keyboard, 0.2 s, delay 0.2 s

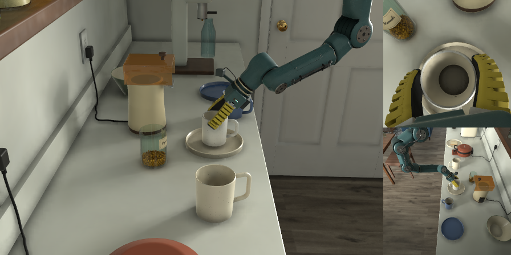R 66 600 1230, -65 76 2, 3 0 100, 76. Camera 691, 0 46 89, 100 -1 0

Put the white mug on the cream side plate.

> x27
